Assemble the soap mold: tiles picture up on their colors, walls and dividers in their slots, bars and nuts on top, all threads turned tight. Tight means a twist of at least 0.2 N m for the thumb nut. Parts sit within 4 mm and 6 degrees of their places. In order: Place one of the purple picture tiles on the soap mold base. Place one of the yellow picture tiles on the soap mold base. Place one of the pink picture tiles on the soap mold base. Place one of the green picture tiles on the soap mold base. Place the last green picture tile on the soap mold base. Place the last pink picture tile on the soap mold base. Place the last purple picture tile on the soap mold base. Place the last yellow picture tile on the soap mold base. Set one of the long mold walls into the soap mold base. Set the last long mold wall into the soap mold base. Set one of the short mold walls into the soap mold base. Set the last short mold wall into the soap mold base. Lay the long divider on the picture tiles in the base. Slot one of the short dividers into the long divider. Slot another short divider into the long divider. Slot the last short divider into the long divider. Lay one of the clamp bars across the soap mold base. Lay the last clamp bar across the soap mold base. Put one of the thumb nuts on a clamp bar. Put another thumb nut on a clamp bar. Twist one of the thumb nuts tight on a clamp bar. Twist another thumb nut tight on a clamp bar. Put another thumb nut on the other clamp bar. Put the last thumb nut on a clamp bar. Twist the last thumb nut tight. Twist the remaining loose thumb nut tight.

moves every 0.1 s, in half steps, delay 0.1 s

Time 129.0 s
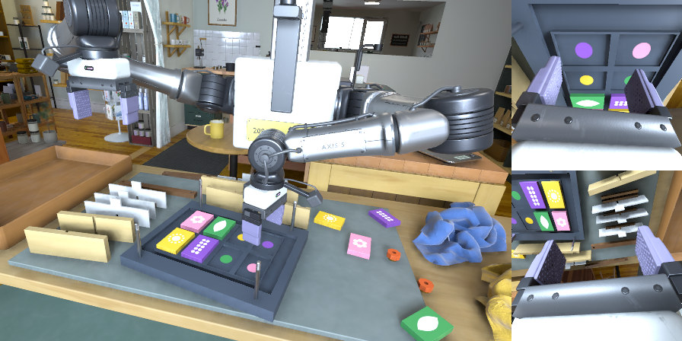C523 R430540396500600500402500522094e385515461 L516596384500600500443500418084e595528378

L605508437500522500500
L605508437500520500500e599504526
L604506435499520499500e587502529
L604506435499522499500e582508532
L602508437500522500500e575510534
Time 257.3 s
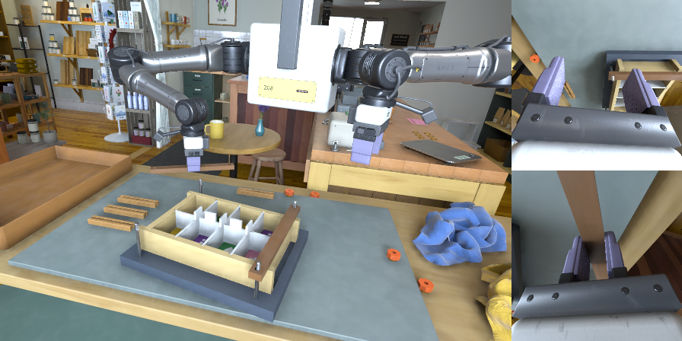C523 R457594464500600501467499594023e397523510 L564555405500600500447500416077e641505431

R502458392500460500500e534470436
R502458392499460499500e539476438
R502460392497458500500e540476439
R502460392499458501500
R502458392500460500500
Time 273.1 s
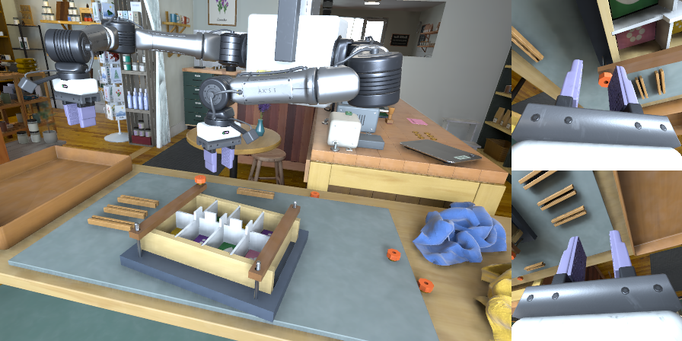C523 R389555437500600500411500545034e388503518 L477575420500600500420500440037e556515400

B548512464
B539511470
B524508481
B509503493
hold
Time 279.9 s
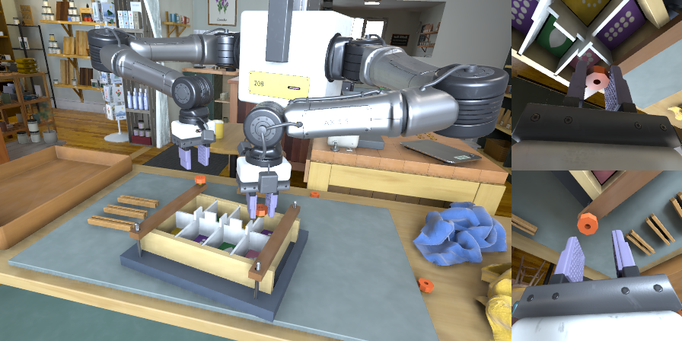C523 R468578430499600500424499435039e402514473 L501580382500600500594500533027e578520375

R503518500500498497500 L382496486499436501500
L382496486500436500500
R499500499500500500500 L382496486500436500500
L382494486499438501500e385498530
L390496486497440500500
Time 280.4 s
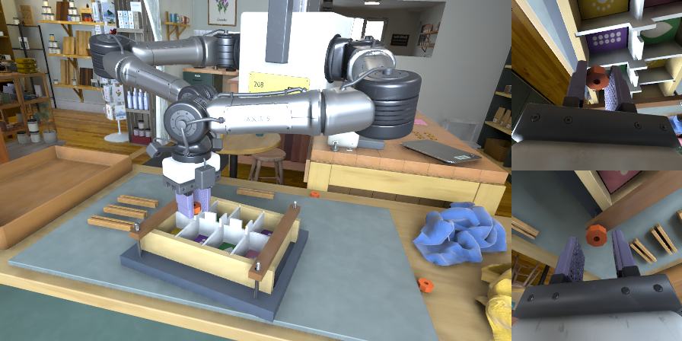C523 R469581430500600500425500433039e402515472 L468579378501600501558499581027e546522380

L399496486497446500500
L425504490499458501500
L453512492499472501500
L478522491499486501500
L493526496
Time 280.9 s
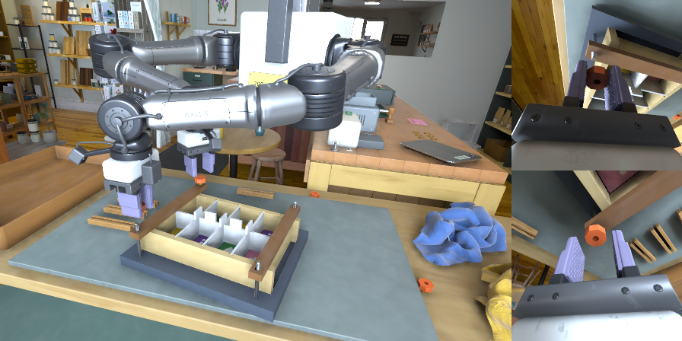C523 R469581430500600500425500434039e402515472 L447580376500600500523499597027e527524389

L500518497
L501506499
hold
hold
hold
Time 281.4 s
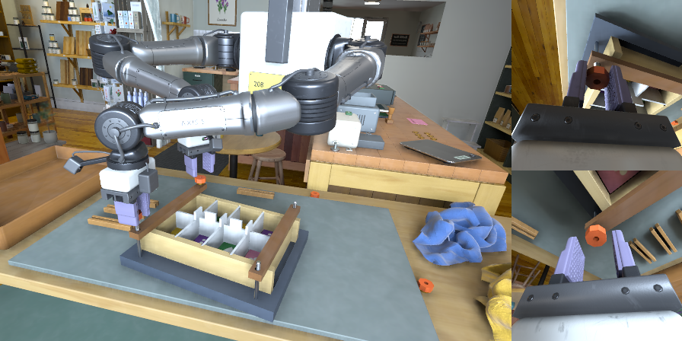C523 R469581430500600500425500434039e402515472 L447583376500600500522500597027e527525389

hold
R500500503
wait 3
L501500499
L504502498
L506502500
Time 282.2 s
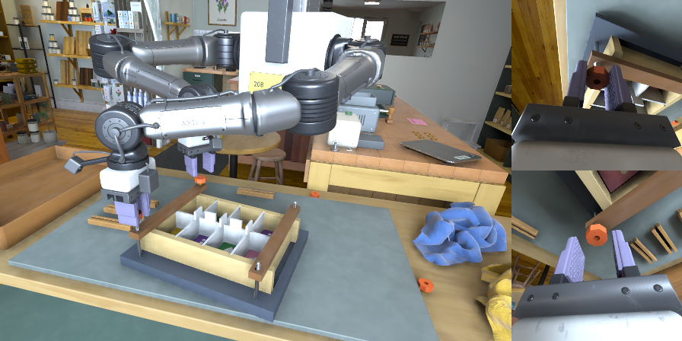C523 R469581430500600500425500434039e402515472 L447583376500600500522500597027e527525389

L503502500
L500504500
L499508501
L500508500
L500508500
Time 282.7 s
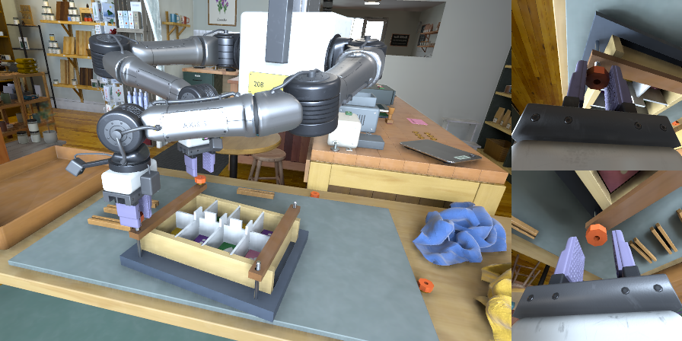C523 R469581430500600500425500434039e402515472 L448584376500600500522500597027e527526389

L500510500
L500510500
L500508500
L500508500
L500508500
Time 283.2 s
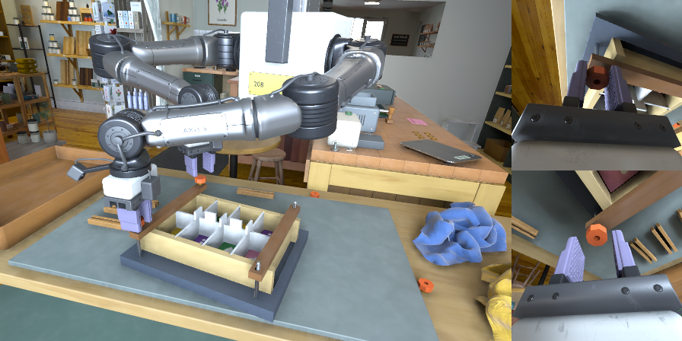C523 R469581430500600500425500434039e402515472 L448587376500600500522500597027e527527390

hold
L500500500
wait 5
R500514500
R501526499
R501530499
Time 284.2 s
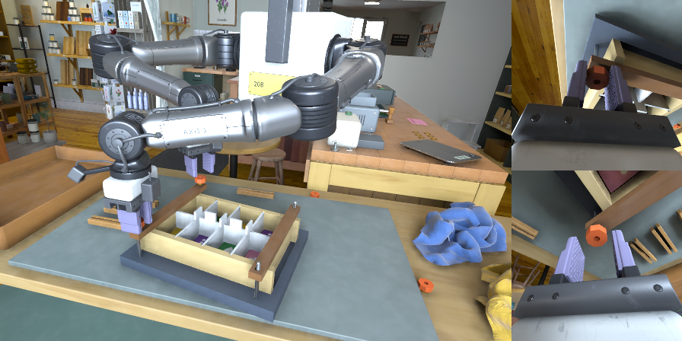C523 R469583430500600500425500434039e402517472 L448587376500600500522500597027e527528390

R500526500499500499480
R500516500
R500508500
R500502500
hold
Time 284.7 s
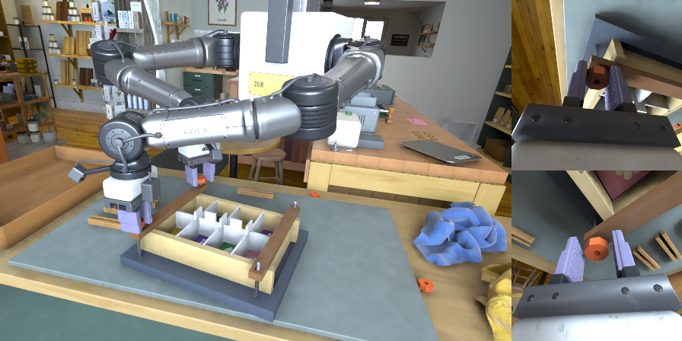C523 R469588430501600500425500434037e403520472 L448587376500600500522500597027e527528390

R500500500499500501485
hold
hold
hold
R500500500500544500500 L500502500500546500500
R500502500500590500500 L500502500500590500500
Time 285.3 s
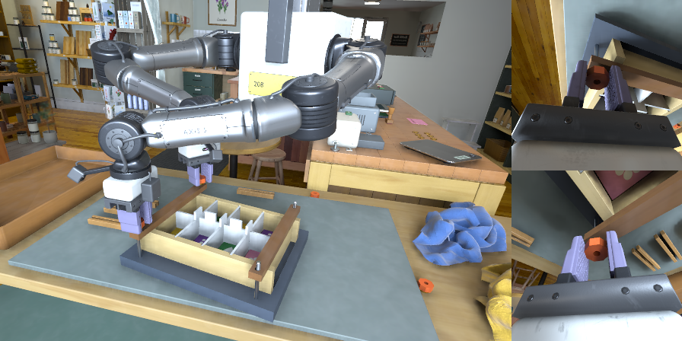C523 R469588430500600500417500444026e402521473 L448587376500600500536500593027e527528390

R500502500500606500500 L501502501500606500500
R500502500500606500500 L501502501500608500500e499494499
R500502500500606500500 L501502501500608500500
R500502500500606500500 L501502501500608500500
R500502500501606499500 L501502501500608500500e499494499
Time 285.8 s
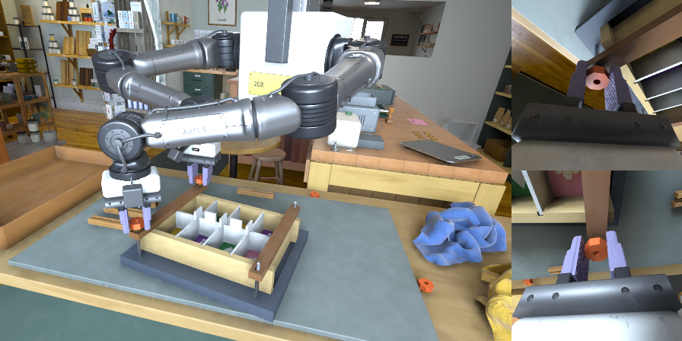C523 R469588430500600499408500540026e402527475 L447587375500600500598500519027e527527390

R500502500501606499500 L503502503500608500500
R500502500500606500500 L503502503500608500500
R500502500500608500500e500516506 L503502503500608500500
R500502500501608499500 L504502501500606500500
R500502500499606499500 L504502501500606500500e504496498
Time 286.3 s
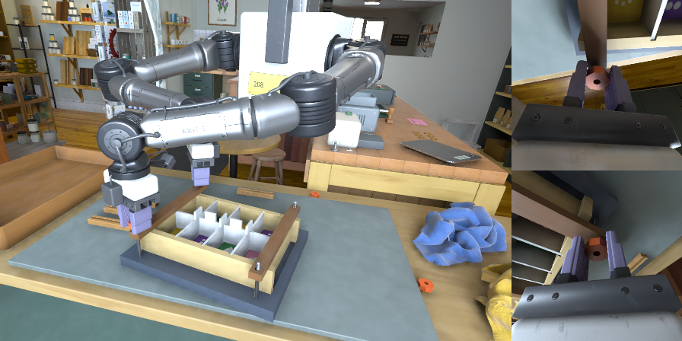C523 R469588430499600500486500599026e403533476 L447587376500600500567500426027e526526390

R500502500499606499500 L504502501500608500500
R500502500499606499500 L504502501500608500500
R500502500499606499500 L504502501500608500500e503494497
R500502500499606499500 L506502500500608500500
R500502500499608499500 L506502500500608500500
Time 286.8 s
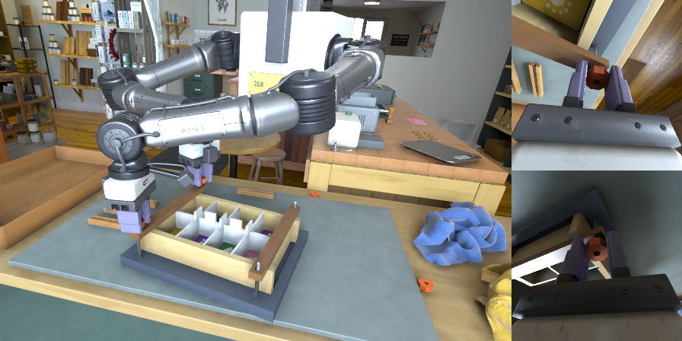C523 R469588430499600500576500565026e404540478 L447587376500600500471500404027e526525390

R500502500499608499500 L506502500500606500500
R500502500499606499500 L504502498500608500500e504496498
R500502500499606499500 L504502498500608500500
R500502500499606499500 L504502498500606500500
R500502500499606499500 L504502498500608500500e503496497
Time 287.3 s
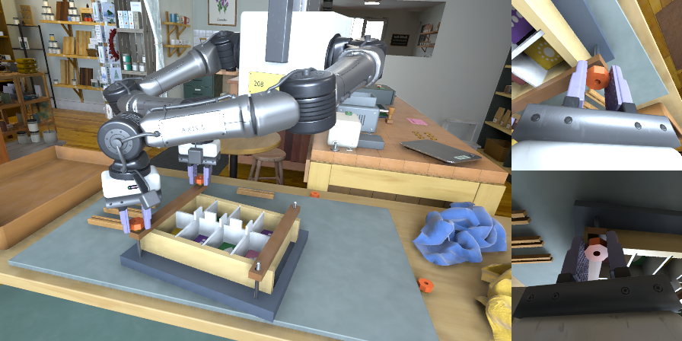C523 R469588430500600500595500470026e406548481 L447588376500600500403500474027e526525390

R500502500499606499500 L504502498500608500500
R499502499500606500500e509524508 L503502497500606500500
R499502499500606500500e501504501 L503502497500606500500
R499502499499606501500 L503502497500608500500
R499502499499606501500 L501502499500608500500e501496499
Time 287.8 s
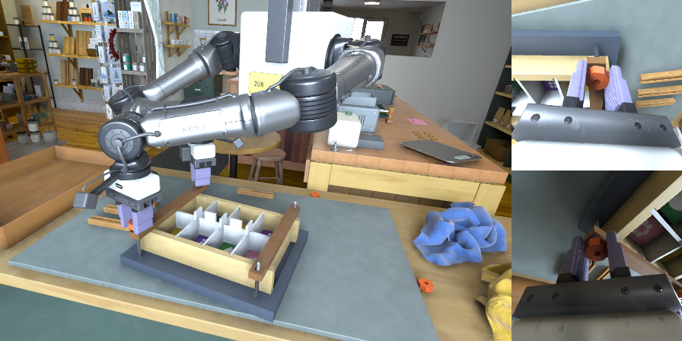C523 R469588430500600500525500403026e408554483 L448588376500600500428500569027e526525389

R499502499500600500500 L501502499500600500500
R499502499500562500500 L501502499500562500500
R500502500499522501500 L501502499500522500500
hold
hold
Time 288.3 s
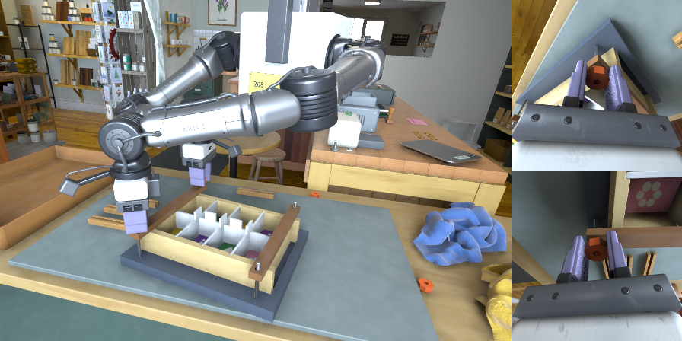C523 R469588430500600500477500403026e410558484 L448588376500600500469500595027e526524389

R500502500500498500510 L500502500500498500510
hold
hold
hold
R500500500500492500500 L500500500500492500500
R500500500500456500500e488478495 L500500500500456500500
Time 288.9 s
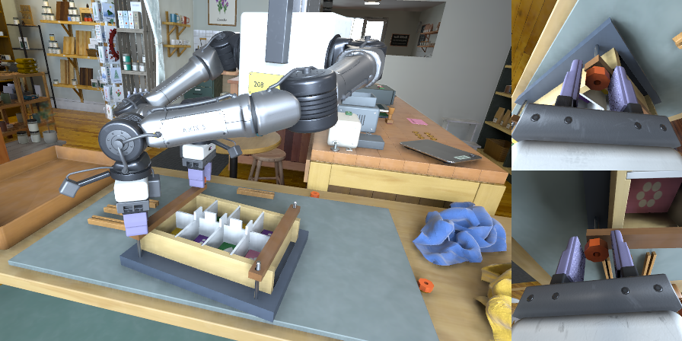C523 R469588430500600500480500402036e410558484 L448588376500600500466500594037e526524389

R500498500499418501500 L500500500500418500500
R499498499499400501500 L499500499500400500500
R500500500500396500500 L500500500500398500500e500498500
R500500500500398500500 L501500501500398500500
R500500500500398500500 L500498500500396500500
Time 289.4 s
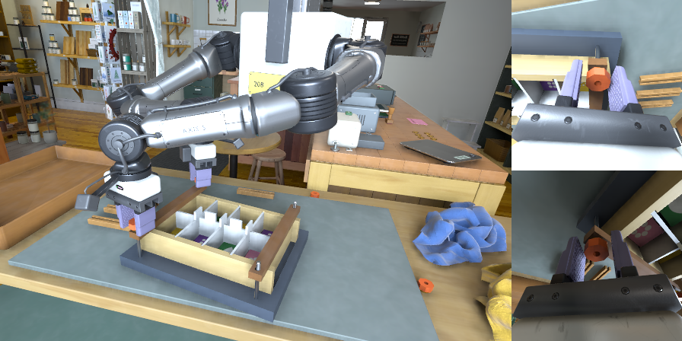C523 R469588430500600499563500423036e406549482 L448588376500600500406500533037e526525389

R500500500500396500500 L500500500500396500500e500500500
R500500500500396500500 L500500500500398500500
R500500500500398500500 L500500500500398500500
R500500500500398500500 L500502500500396500500e501502501
R500500500500396500500 L500500500500396500500
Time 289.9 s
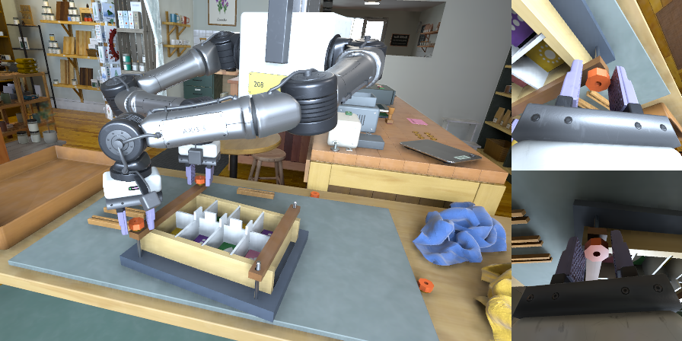C523 R469588430500600499600500510036e404542479 L448588376500600500420500440037e527525389

R500500500500396500500 L500498500500398500500e500500500
R500500500500398500500 L500500500500398500500
R500498500500398500500 L500500500500396500500e500498500
R500500500500398500500 L500500500500396500500
R500500500500396500500 L500500500500398500500
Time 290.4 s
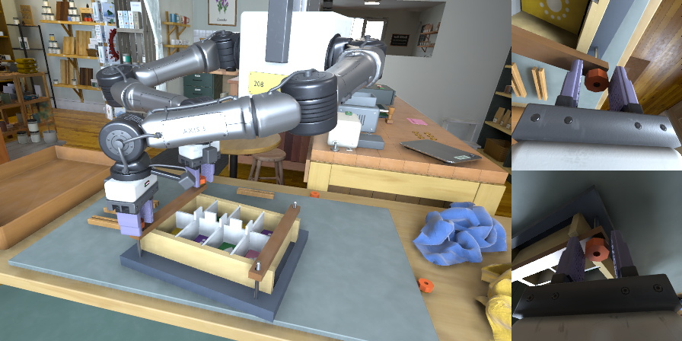C523 R469588430500600500547500588036e403535477 L448588376500600500506500400037e527525389

R500500500500396500500 L500500500500398500500e500502500
R500500500500398500500 L500500500500396500500
R500500500499398501500 L500500500500396500500
R500500500499398501500e500470489 L500500500500398500500e499500501
R500500500500396500500 L500500500500398500500
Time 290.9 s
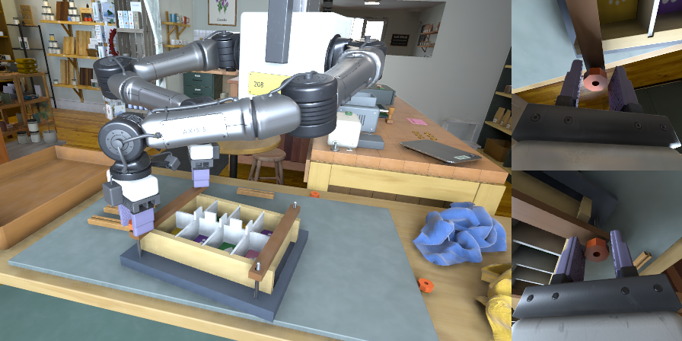C523 R469588430500600499453501588036e402528475 L448588376500600500586500449037e527526390

R500498500500396500500 L500500500500398500500
R500500500501398501500 L500502500500396500500e500500500
R501500499501398501500 L500500500500396500500
R500500500500396500500 L500498500499398501500
R500498500500396500500 L500500500500398500500
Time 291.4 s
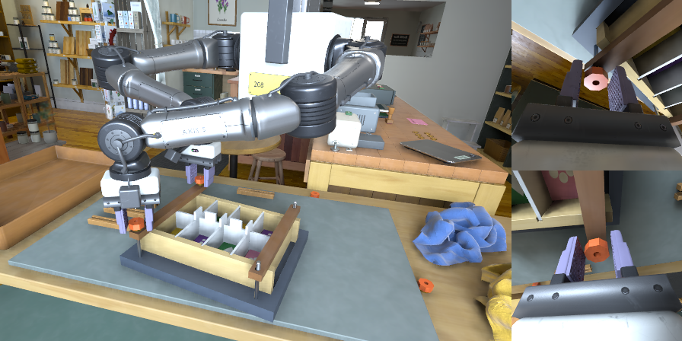C523 R469588430500600499400500510036e403522473 L448588376500600500590500543037e527527389

R499500501500398500500 L500502500500396500500e499502501
R500500500500404500500 L500500500500404500500
R500500500500440500500 L500498500500440500500
R500500500500480500500
R500500500
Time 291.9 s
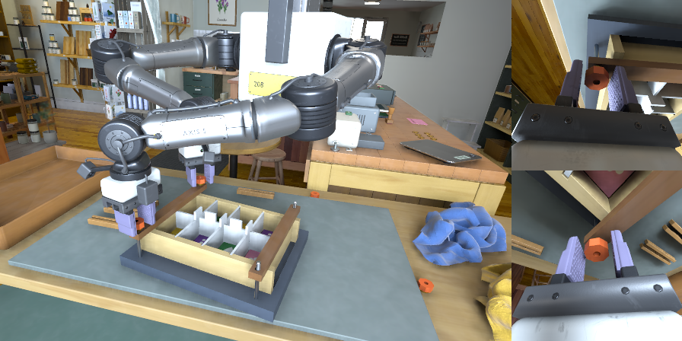C523 R469588430500600500415500447036e403519472 L448588376501600500544500590037e527528390

R500500500500500500481 L500500500499500501481
hold
hold
hold
hold
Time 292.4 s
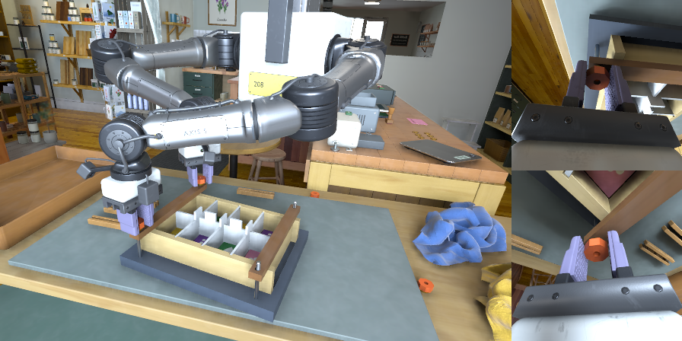C523 R469588430500600500415500447027e403519472 L448588376500600499544501590027e527528389

hold
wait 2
R500500500500544500500 L499500501501544499500
R500500500500588500500 L499500501501588499500
R500500500500602500500 L500500503500604500500e499494499
R500500500500602500500 L500500503501604499500
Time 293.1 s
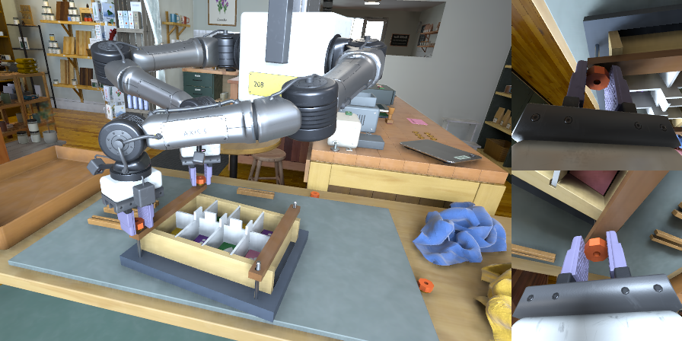C523 R469588430500600500401500486026e403522473 L448588375500600500577501564026e527527390

R500500500500604500500e499514504 L500500503501604499500
R500500500500604500500 L502500504500604500500
R500500500500604500500 L502500504501604499500e500494500
R500500500500604500500 L502500504500604497500
R500500500499602499500 L504500504499604499500
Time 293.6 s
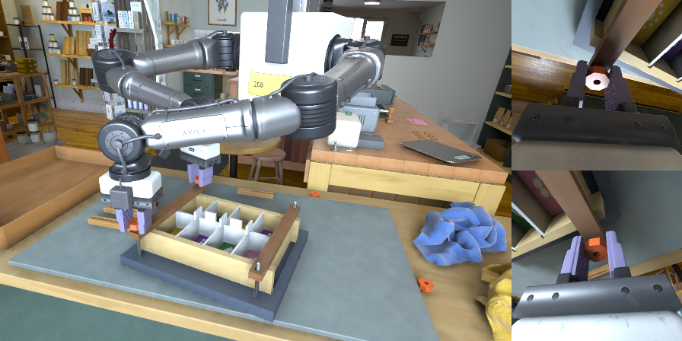C523 R469588430500600500434500575026e402527474 L447588375500600500596500471026e526527390

R500500500499602499500 L504500504500606500500e501490496
R500500500499602499500 L506500503499604499500
R500500500499604499500 L506500503499604499500
R500500500499604499500 L506500503499604499500
R500500500499602499500 L507500501499604499500
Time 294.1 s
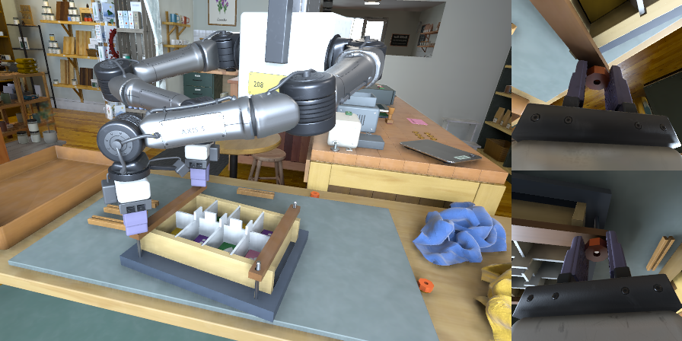C523 R469588430500600500525500597026e403534476 L447588376499600500529500404026e526526390

R500500500499602499500 L507500501499604499500e503494497
R500500500499604499500 L507500501499604499500
R500500500499604499500e502520510 L507500498499604499500
R500500500499604499500 L507500498499604499500
R500500500499604499500 L507500498497604500500
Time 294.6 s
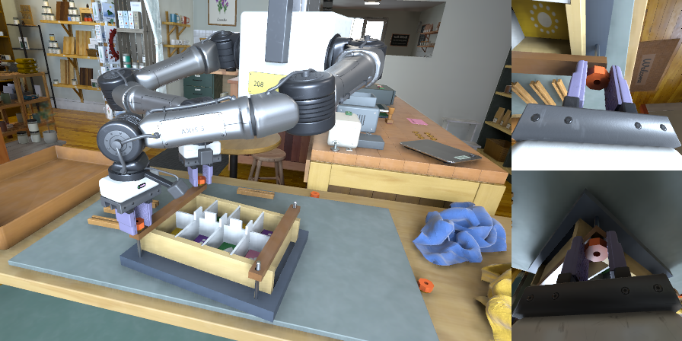C523 R469588430500600500594500533026e404540479 L447588376500600501436500423026e526526390

R500500500499602499500 L506500497497602500500e504492496
R500500500500602500500 L506500497499602501500
R500500500500604500500 L504500496499604501500
R500500500500604500500 L504500496499604501500
R500500500500602500500 L504500496499604501500e504494496
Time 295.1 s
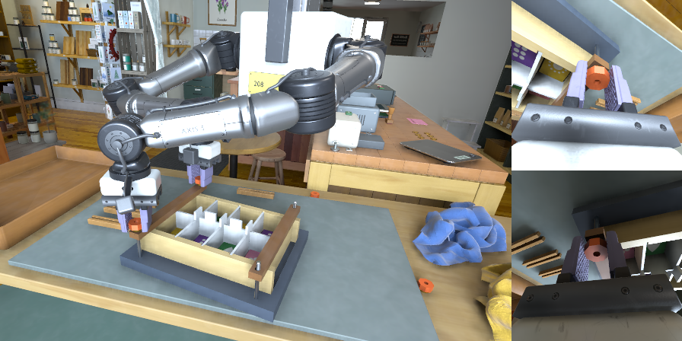C523 R469588430500600500580500440026e406548481 L447588376501600500401500511026e526525390

R500500500500602500500 L501500496499604501500
R500500500500604500500 L501500496499604501500
R500500500500602500500 L501500496499602501500
R500500500500596500500e510526507 L500500497500596503500e503496497
R500500500500560500500 L500500497501560501500
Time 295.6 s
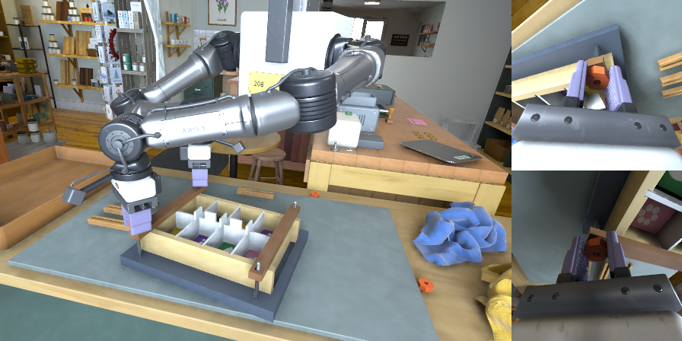C523 R469588430500600500495500400026e409557484 L448588376501600500453500588026e526524389

R500500500500520500500 L499500499501520501500
hold
hold
R500500500500500500510 L499500499501500501510
hold
hold
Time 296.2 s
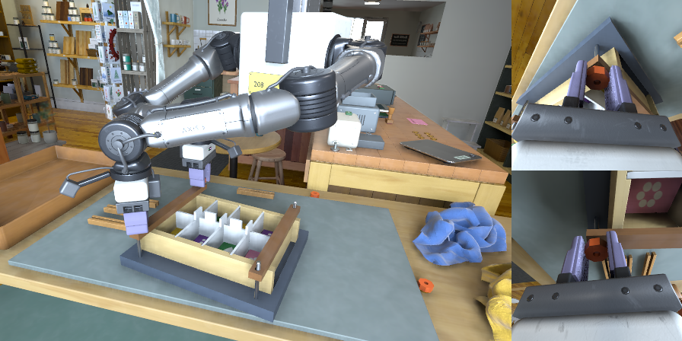C523 R469588430500600500478500403026e410557484 L448588376501600500470500595026e526524389

hold
hold
hold
hold
hold
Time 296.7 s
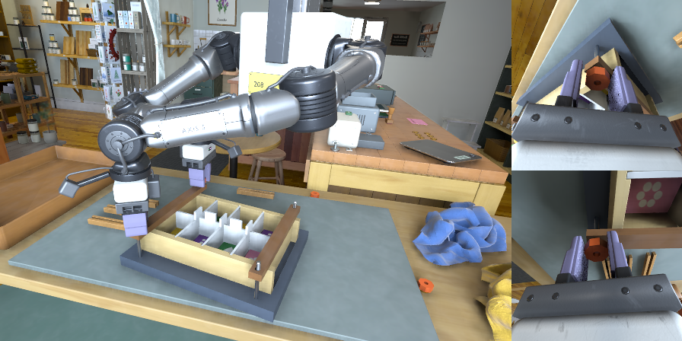C523 R469588430500600500478500403036e410557484 L448588376500600500470500595036e526524389

R500500500500476500500 L500500500500476500500
R500500500500434500500 L500500500500434500500
R499500499499406501500 L500500500500406500500
R499498499499398501500 L500500500500398500500e500500500
R500498500500398500500 L501500501500396500500
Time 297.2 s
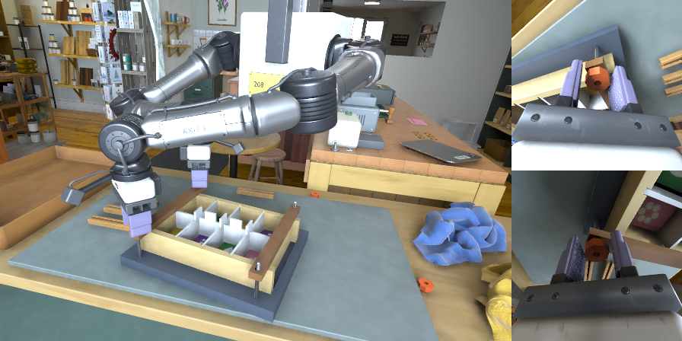C523 R469589430500600499529500404036e407552482 L448588376500600500426500567036e526525389

R500500500500398500500 L500498500499396499500
R500500500500398500500 L500500500500398500500e496496499
R500500500500396500500 L499500501500398500500
R500500500500396500500 L501500499500398500500
R500500500500396500500 L500500500500396500500
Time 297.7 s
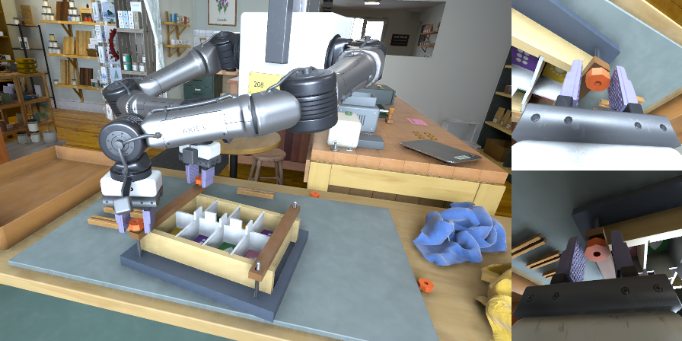C523 R469588430500600499596500471036e404544480 L448588376500600500403500476036e527525389

R500498500500398500500 L500500500500396500500e501502501
R500500500500398500500 L500500500500398500500
R500500500500398500500 L500500500500398500500e500498500
R500500500500396500500 L500500500500396500500
R500498500500396500500 L500498500500396500500
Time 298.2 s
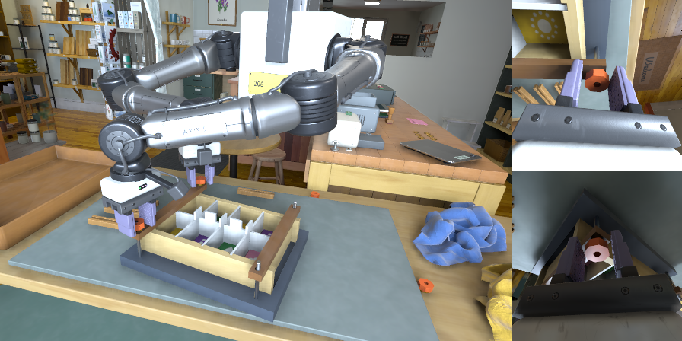C523 R469588430500600500577500564036e403537478 L448588376500600500466500406036e527525389

R500500500500398500500 L500500500500398500500e500500500
R500500500500398500500e498472490 L500500500500396500500
R500500500499396501500 L500500500500396500500
R500500500500396500500 L500500500500398500500
R501500501500398500500 L500500500501398501500
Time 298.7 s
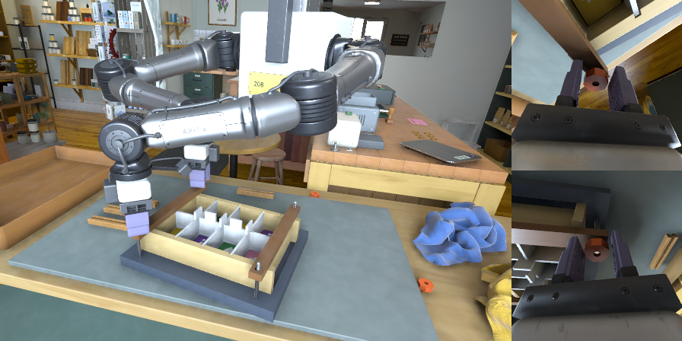C523 R469588430500600499490501599036e402530475 L448588376500600500559499420036e527526390

R500498500500398500500 L500500500501396501500e501500499
R500500500500396500500 L500500500500396500500
R500500500500396500500 L500500500500398500500
R500500500500398500500e502476491 L500502503500398500500
R501498499500398500500 L500500500500398500500
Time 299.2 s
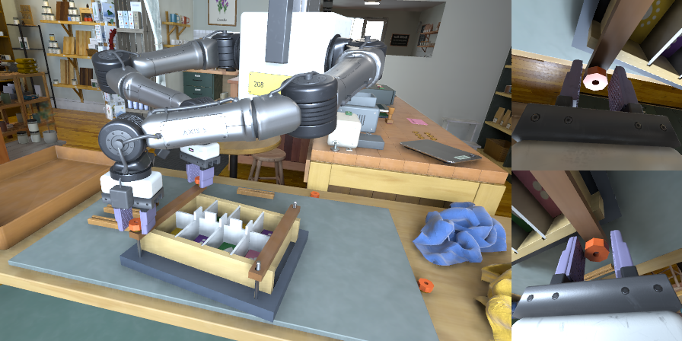C523 R469588430500600500412500547036e402524474 L448588376500600500600500504036e527527390

R500500500499398501500 L499500499500396500500e500496500
R500500500499398501500 L500500500500396500500
R500500500501396501500 L500498500500398500500
R500500500501420501500 L500500500500422500500
R500500500500462500500 L500502500500462500500
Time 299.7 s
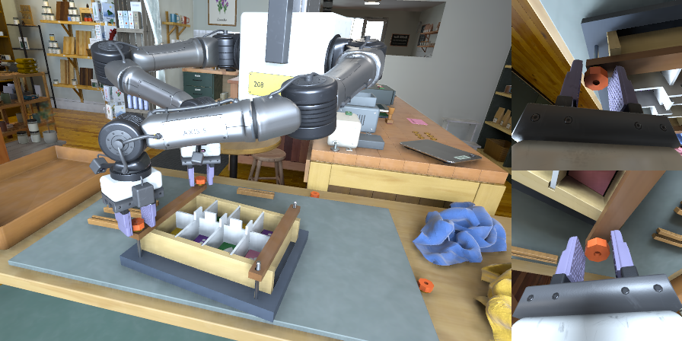C523 R469588430500600500411500455036e403519472 L448588376500600500554500584036e527528390

L500500500500490500500
hold
R500500500500500500481 L500498500500500500481
hold
L500500500
hold
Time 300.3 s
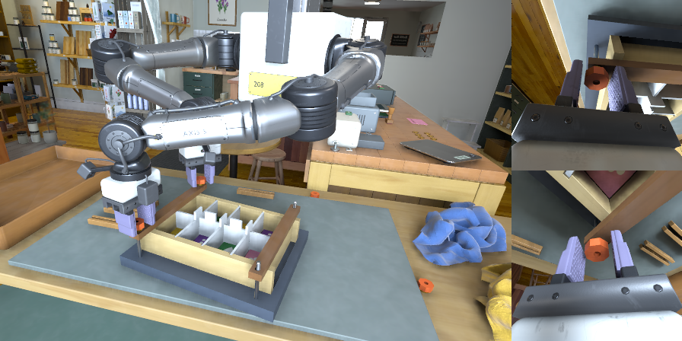C523 R469588430500600500416500446036e403519472 L448588376500600500545500589036e527528390

hold
hold
R500500500
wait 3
R500500500500544500500 L501500501500544500500
R500500500500588500500e499510504 L501500501500588500500e501496499
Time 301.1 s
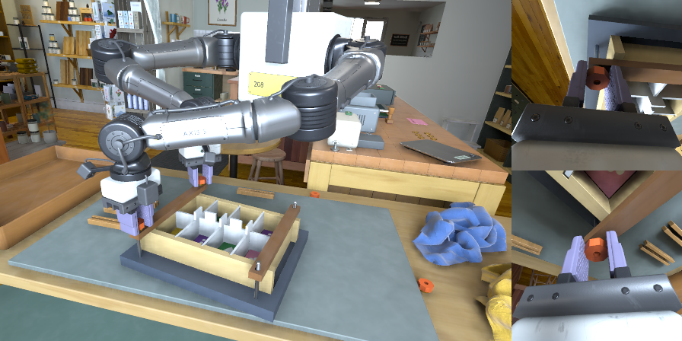C523 R469588430500600500413500450026e403519472 L448588376500600500549500587026e527528390

R500500500500602500500 L501500501500604500500
R500500500500602500500 L501500501500604500500
R500500500499604499500 L501500501500604500500e497490497
R500500500499604499500 L503500503500604500500
R500500500499602499500 L503500503500604500500
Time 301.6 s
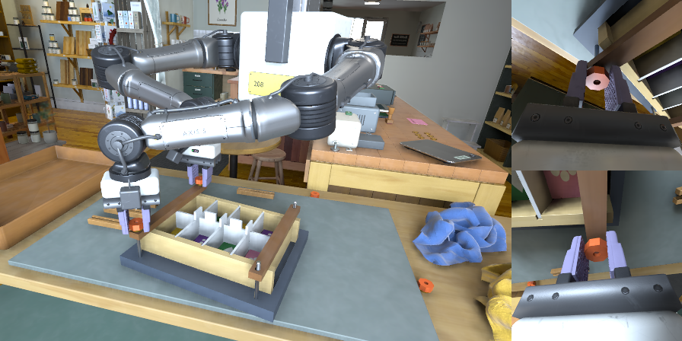C523 R469588430500600500410500543026e403525474 L447588375500600500600500509026e527527390

R500500500499602499500 L503500503500604500500
R500500500499604499500 L503500503500604500500
R500500500499604499500e499516507 L503500503500604500500e501492499
R500500500499604499500 L504500501500604500500
R500500500499604499500 L504500501500604500500
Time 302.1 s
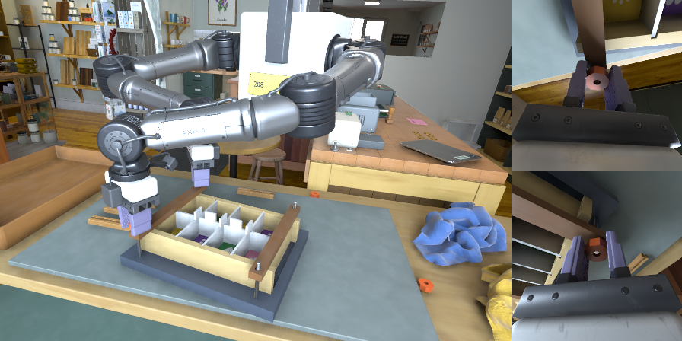C523 R469588430500600500486500599026e403530475 L447588376500600500563500423026e526526390

R500500500499602499500 L504500501500604500500
R500500500499602499500 L504500501500604500500e506494497
R500500500499604499500 L506500500500604500500
R500500500499604499500 L506500500500604500500
R500500500499602499500 L506500500500604500500e506498497
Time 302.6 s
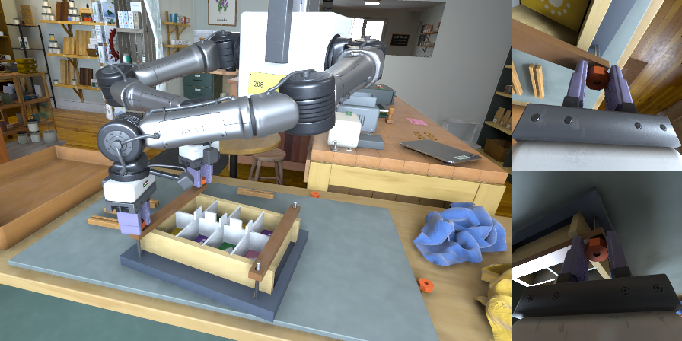C523 R469589430500600500575500567026e403538478 L447588376500600500471500404026e526526390

R500500500499602501500 L506500500500604500500
R500500500499604501500 L504500498500604500500
R500500500499604501500 L504500498500604500500e503494497
R500500500500602500500 L504500498500604500500
R500500500500602500500e506522508 L504500498500604500500
